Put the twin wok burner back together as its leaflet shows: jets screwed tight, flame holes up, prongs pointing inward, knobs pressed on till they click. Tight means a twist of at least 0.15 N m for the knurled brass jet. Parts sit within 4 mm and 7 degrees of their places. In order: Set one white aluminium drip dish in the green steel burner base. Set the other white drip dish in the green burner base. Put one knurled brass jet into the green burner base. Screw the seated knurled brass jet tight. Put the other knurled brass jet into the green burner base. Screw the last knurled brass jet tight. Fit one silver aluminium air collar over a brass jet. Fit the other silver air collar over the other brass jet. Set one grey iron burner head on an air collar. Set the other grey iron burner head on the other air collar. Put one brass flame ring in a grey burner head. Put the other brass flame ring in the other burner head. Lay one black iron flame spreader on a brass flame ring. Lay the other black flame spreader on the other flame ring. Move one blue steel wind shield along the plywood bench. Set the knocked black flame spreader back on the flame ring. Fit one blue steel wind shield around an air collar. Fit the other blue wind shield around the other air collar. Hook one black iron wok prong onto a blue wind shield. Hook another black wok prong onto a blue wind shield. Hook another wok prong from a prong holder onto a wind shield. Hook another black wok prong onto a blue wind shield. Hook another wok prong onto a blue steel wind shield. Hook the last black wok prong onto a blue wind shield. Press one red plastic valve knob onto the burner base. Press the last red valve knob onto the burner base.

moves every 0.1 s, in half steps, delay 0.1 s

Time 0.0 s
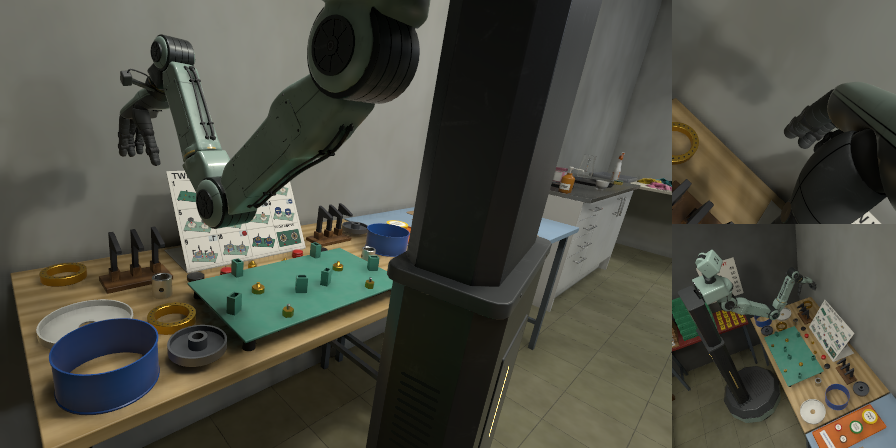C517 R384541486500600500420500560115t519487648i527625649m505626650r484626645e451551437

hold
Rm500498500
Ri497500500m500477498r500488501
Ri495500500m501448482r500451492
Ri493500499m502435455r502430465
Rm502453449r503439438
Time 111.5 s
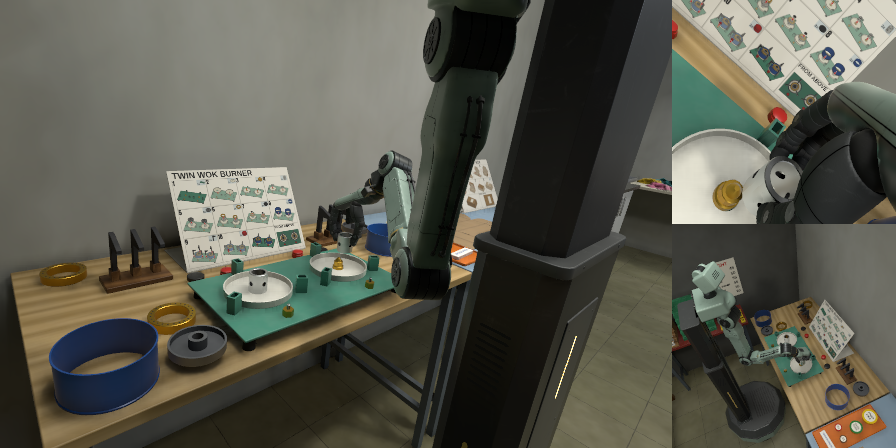C517 R516592514501600501424500566037t520526649i531583650m508582650r487552568e550574422

R490502487
hold
hold
R500514500
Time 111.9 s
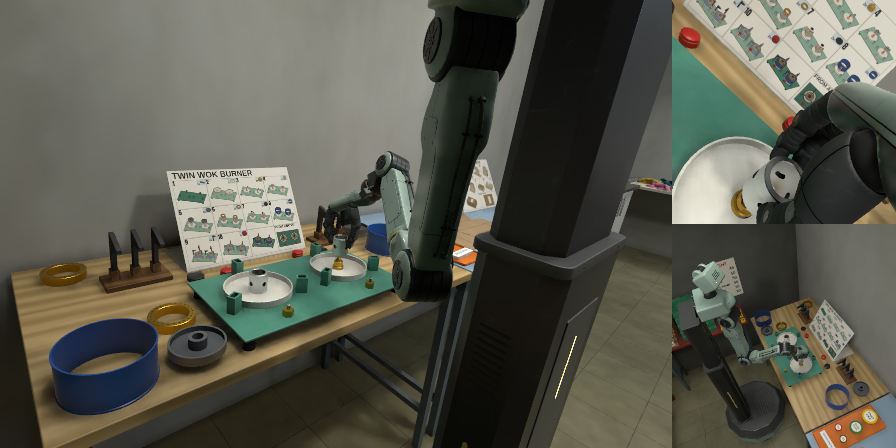C517 R514592511501600500422500562037t520526649i531583650m508582650r487552568e550574420

R498530499
R498536499
R500536500
R500536500
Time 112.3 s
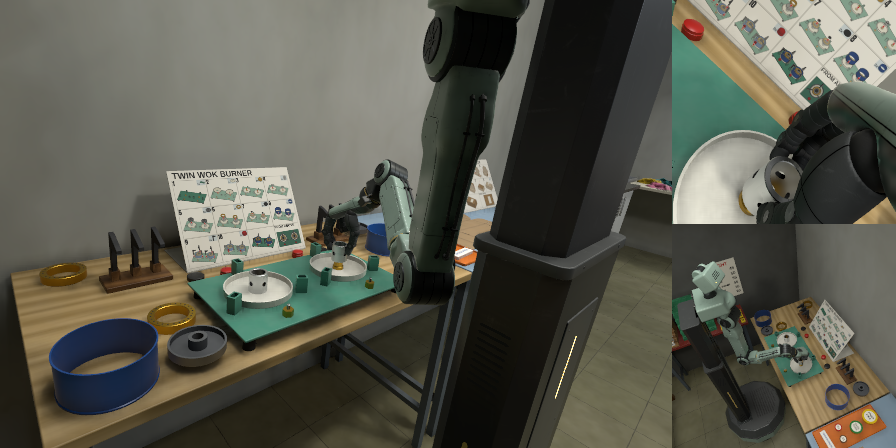C517 R514599511500600500422500562037t520526649i531583650m508582650r487552568e550574417

R500530500
R500516500
hold
hold
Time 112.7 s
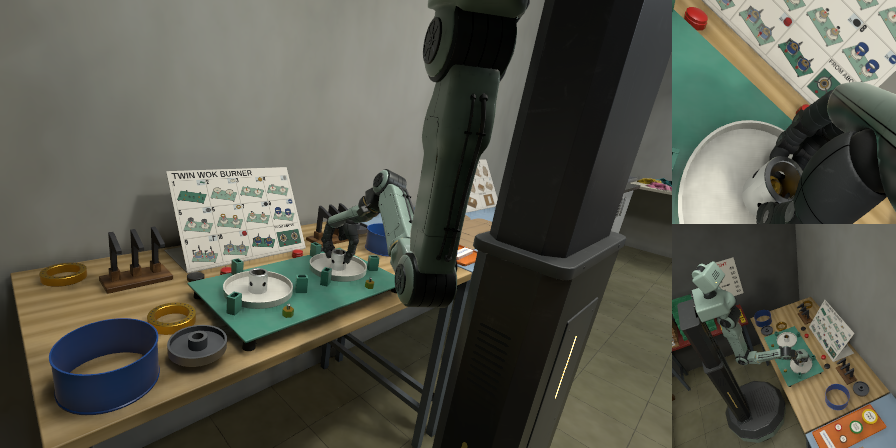C517 R514604511500600500422500562037t520526649i531583650m508582650r487552568e551574415

R500500500t500514497i499492498m500495498
Rt500505499i500497499m500498499
Rt500499500i500501500m500501500
hold
Ri500501500m500501500
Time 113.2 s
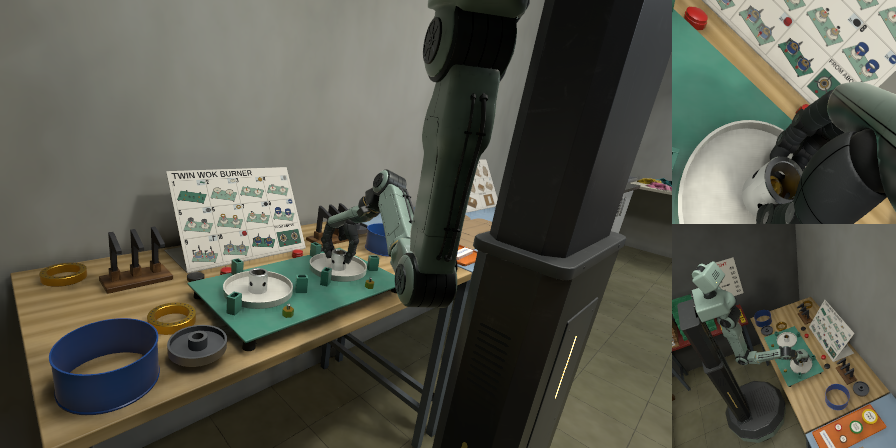C517 R514604511500600500422500562040t519525649i531584650m508583650r487552568e551574415

Rt500499500i500501500m500501500
Rt500497500i500503500m500503500
Rt500493500i500508500m500507500r500498503
Rt500494500m500508500r500499506
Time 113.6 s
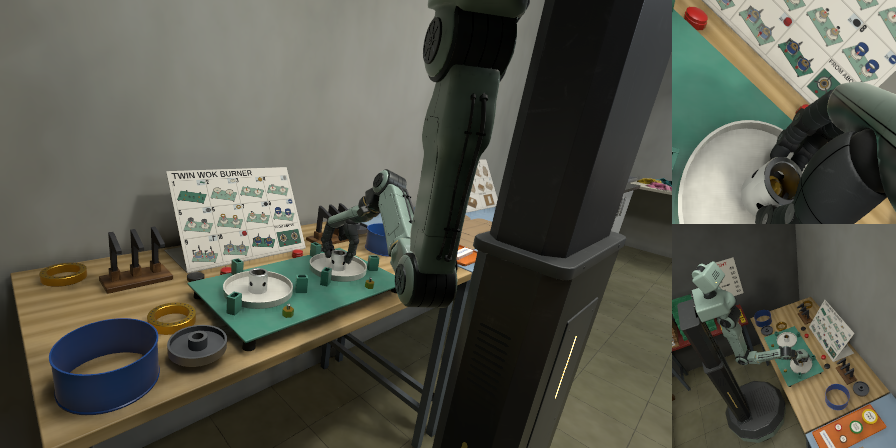C517 R514604511500600500422500562044t519523649i531587650m508586650r487552568e551574415

Rt500498500r500499506
Ri500501500r500499507
Rr500498505
R500496500r500498505
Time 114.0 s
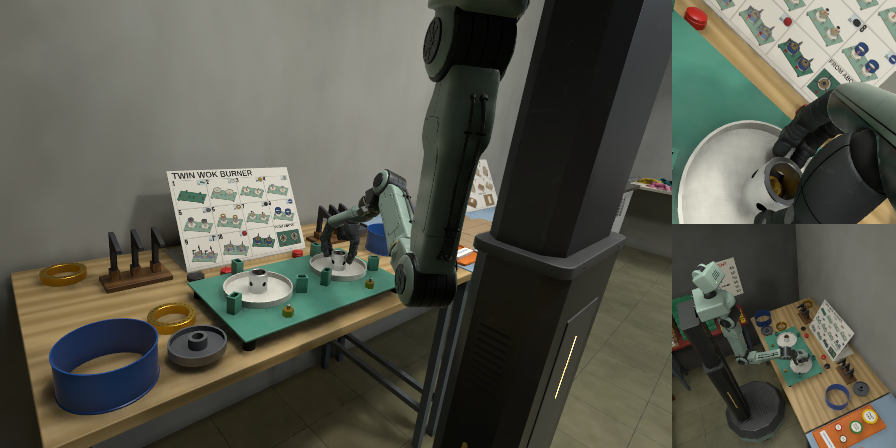C517 R514604511500600500422500562055t519519649i531593650m508593650r487550576e551574415

R501472503
R504448511500502500500
R515438537500508500500
R527440564500514500500
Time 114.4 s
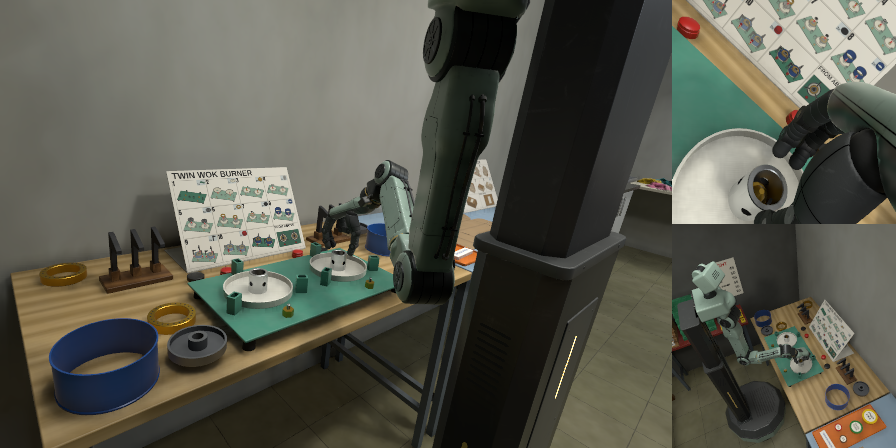C517 R515596513500600500423500564054t519519649i531593650m508593650r487548579e550574418

R536456583500518500500
R538478593498520499500
R540492598500520500500
R540498598500522500500
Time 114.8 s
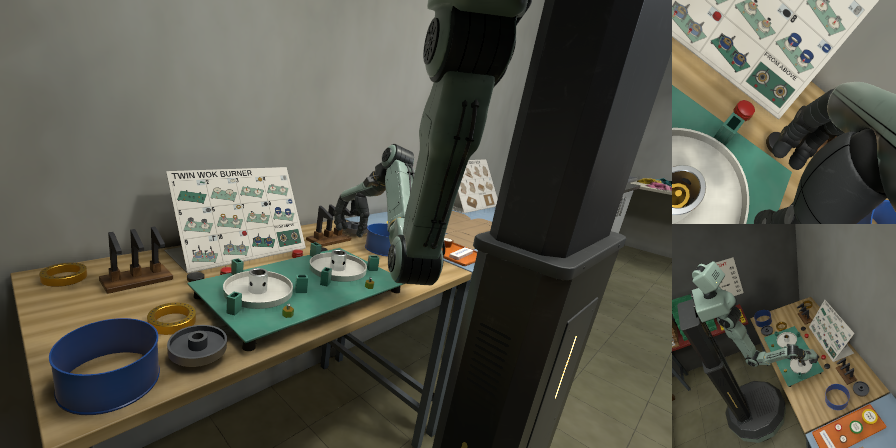C517 R522588531500600499432501574054t519519649i531593650m508593650r487548579e550573435

R541506596500522500500
R540510598503522499500
R540512598503522499500
R540512598503522499500
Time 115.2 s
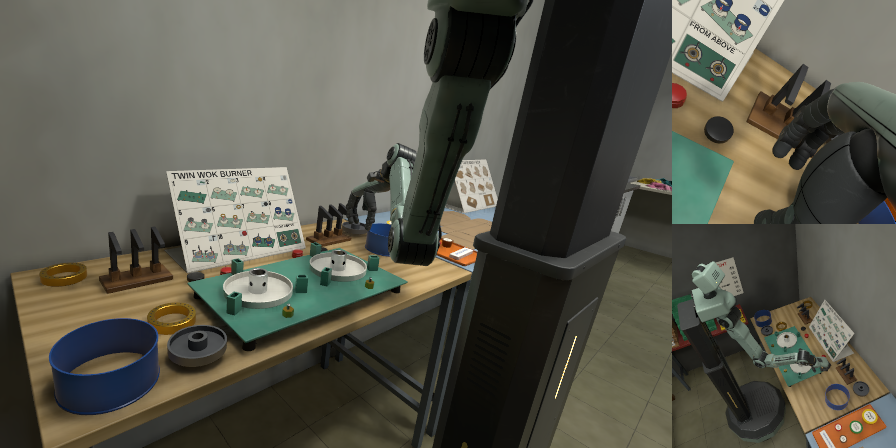C517 R532590553500600499446501584054t519519649i531593650m508593650r487548579e551568451

R540514598503520499500
R541514596503520499500
R539512595503522499500
R540512598504522500500
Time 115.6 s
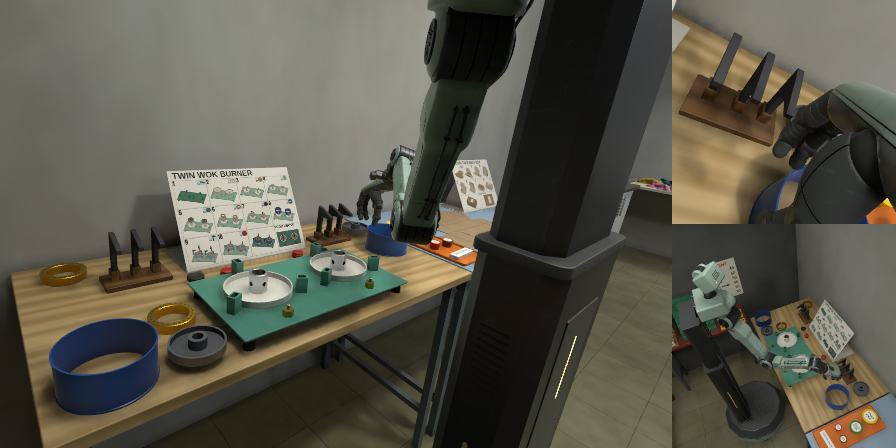C517 R541592575500600498459502591054t519519649i531593650m508593650r487548579e553561467

R540514598504522500500
R539514595503522499500
R532510582503518499500
R527508564505514498500
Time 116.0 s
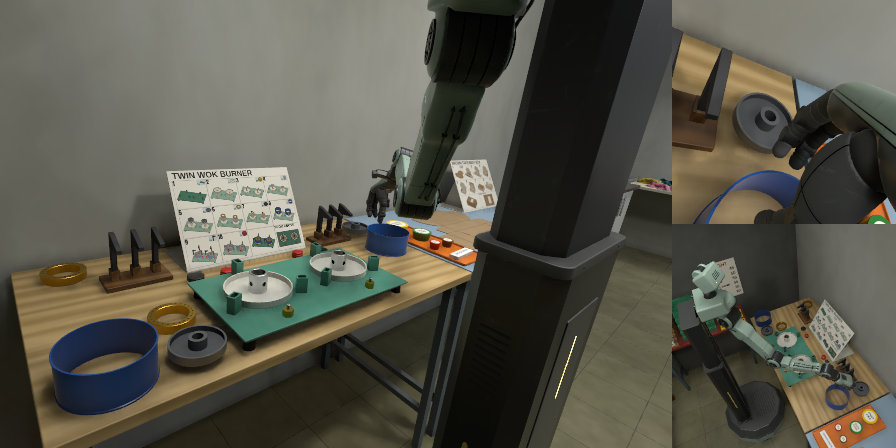C517 R550595596499600498475502597054t519519649i531593650m508593650r487548579e556550482

R515506535505508498500
R502502510503504499500
hold
hold
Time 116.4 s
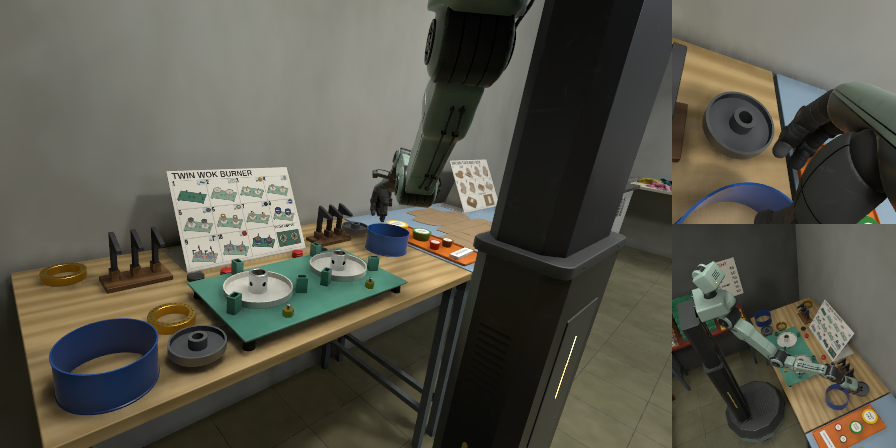C517 R552596603499600499480501598054t519519649i531593650m508593650r487548579e557544489

hold
hold
R499500502
R497500501
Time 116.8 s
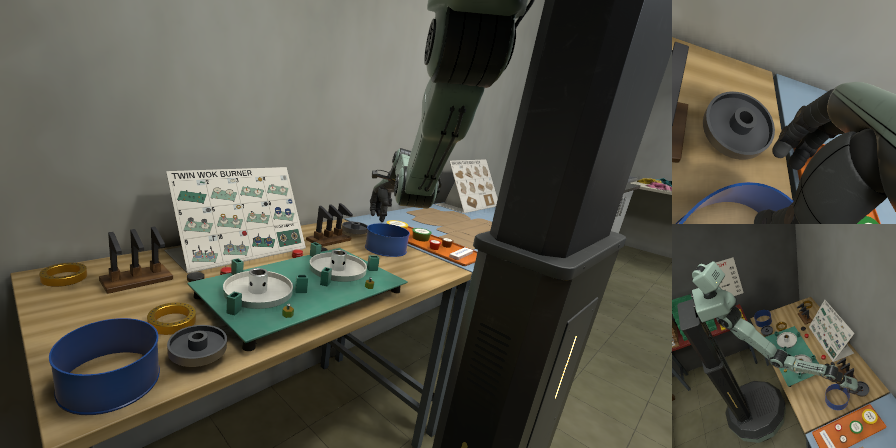C517 R552596603500600500480500598054t519519649i531593650m508593650r487548579e556545489

hold
hold
hold
B504500501
B515500501
